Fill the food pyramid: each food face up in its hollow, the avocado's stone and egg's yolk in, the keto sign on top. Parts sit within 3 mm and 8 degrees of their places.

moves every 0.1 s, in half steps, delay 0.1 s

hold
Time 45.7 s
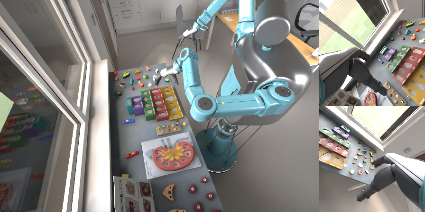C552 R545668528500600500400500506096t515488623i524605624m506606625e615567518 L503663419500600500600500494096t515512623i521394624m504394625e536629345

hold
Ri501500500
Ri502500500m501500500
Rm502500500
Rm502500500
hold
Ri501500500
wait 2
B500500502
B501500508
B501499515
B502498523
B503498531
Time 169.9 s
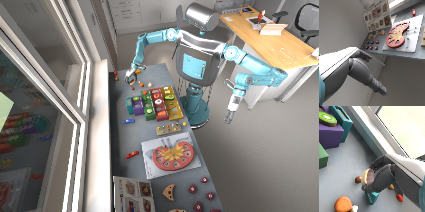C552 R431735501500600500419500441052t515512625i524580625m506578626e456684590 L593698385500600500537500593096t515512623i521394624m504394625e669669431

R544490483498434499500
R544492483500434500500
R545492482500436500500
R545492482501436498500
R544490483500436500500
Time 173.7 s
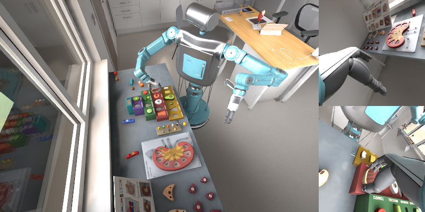C552 R479744483500600499599500487052t515512625i524580625m507578625e457703553 L593698385500600500537500593096t515512623i521394624m504394625e669669431

Rt500499500i500501500m500501500
Rt500498500i500502500m500502500
R500502500t500498500i500503500m500503500
R500498500t500497500i500503500m500503500
R500488500503500500500t500494500i500505500m500509500
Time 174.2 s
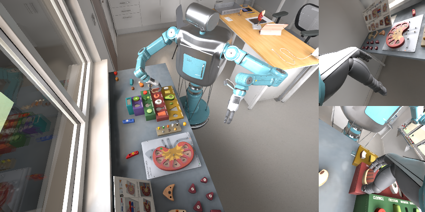C552 R479744483500600499599500487057t515510625i524582626m506580625e457703553 L593698385500600500537500593096t515512623i521394624m504394625e669669431

R499474502t500496500e491484495
R497466508t500498500m500505500
R491468521500498500500
R478484544500496500500t500501500m500499500
R470502563500492500500
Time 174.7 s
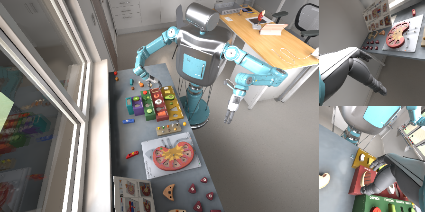C552 R477737486500600500599500488067t515506625i524587626m507588625e454699556 L593698385500600500537500593096t515512623i521394624m504394625e669669431

R465518577500492500500
R462524580500492500500
R465532574502492501500
R469536562502492501500
R481534541
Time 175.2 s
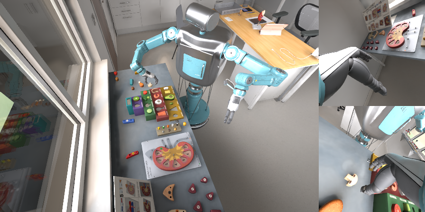C552 R468743506500600500600500495065t515507625i524587626m507587625e454694573 L593698385499600500537500593096t515512623i521394624m504394625e669669431

R491528521501498498500
R497516508500498500500
R500506500
hold
hold
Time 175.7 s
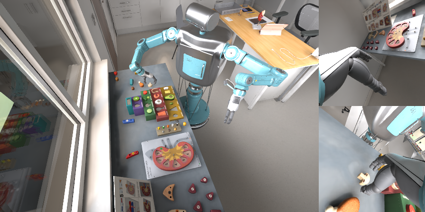C552 R466748510500600500600500497065t515507625i524587626m507587625e454695575 L593698385500600500537500593096t515512623i521394624m504394625e669669431

hold
R498506499t500504500i500495500m500495500
R498510499500498500500
R500512500t500504500m500495500
R500510500t500504500i500495500m500495500
R500510500t500504500i500495500m500495500
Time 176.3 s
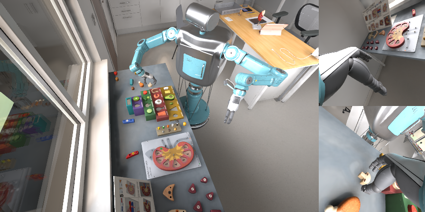C552 R466750510500600500600500498057t515510625i524582626m506582626e455696575 L593698385500600500537500593096t515512623i521394624m504394625e669669431

R500510500t500504500i500495500m500495500
R500510500t500504500i500495500m500495500
R499510502t500504500i500495500m500494500
R499510502t500504500i500494500m500494500
R500510500t500504500i500494500m500494500
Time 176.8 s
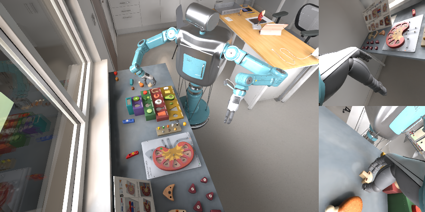C552 R466753510500600500600500498043t515516625i524574626m506574626e455696575 L593698385500600500537500593096t515512623i521394624m504394625e669669431

Rt500505500i500494500m500494500
Rt500505500i500494500m500494500
Rt500502499i499498499m500499499
Rt500507499i499498499m500498499
Rt501511498i499497499m500497498
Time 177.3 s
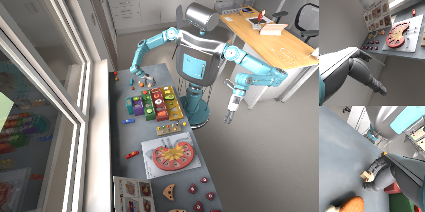C552 R466754510500600500600500498036t515518625i524569626m506569626e455697574 L593698385500600500537500593096t515512623i521394624m504394625e669669431

R500498500t501512498i499495499m500496498
R500482500t501512498i499494499m500494498
R501464496500502500500
R500444474500512500500
R498432450500526500500
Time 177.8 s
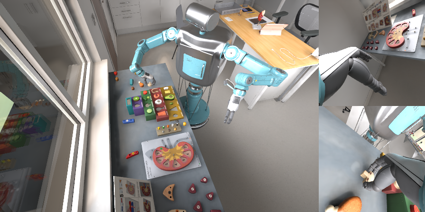C552 R466749509500600500600500497034t515520624i524569625m506569625e454695574 L593698385500600500537500593096t515512623i521394624m504394625e669669431

R498434425500542500500
R498446406500552500500
R498456396498556499500
R499464392498558499500e496502443
R499468392500560500500
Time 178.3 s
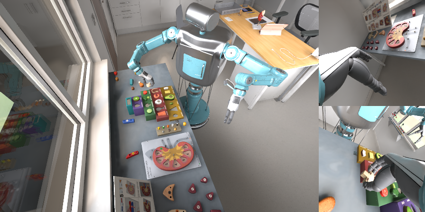C552 R465733486500600500589500455034t515520624i524569625m506569625e453696561 L593698385500600500537500593096t515512623i521394624m504394625e669669431

R499468392500560500500
R499470392499560502500
R497474391499560502500
R497482391497560500500
R497496394499558502500
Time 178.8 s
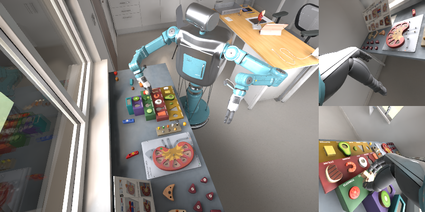C552 R465725457500600501553501415034t515520624i524569625m506569625e454695542 L593698385500600500537500593096t515512623i521394624m504394625e669669431

R498520412499550502500
R500542436499536502500
R499550466499520502500t499511499
R499544489
R498526499
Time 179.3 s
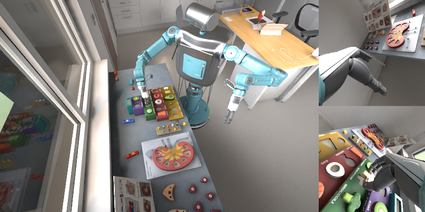C552 R464733439500600501521500402034t515519624i524569625m506569625e459699532 L593698385500600500537500593096t515512623i521394624m504394625e669669431

R500510500
hold
hold
hold
R502504501500498500500
R503510500500496500500
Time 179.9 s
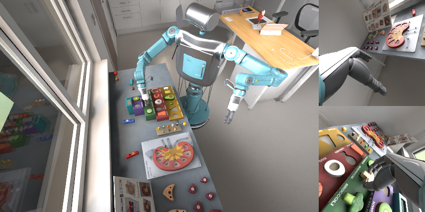C552 R464735439500600500522500402035t514519625i524569625m506569625e460699533 L593698385500600500537500593096t515512623i521394624m504394625e669669431

R503510500t501511498
R500508500
R499508502
R500510500
R500510500
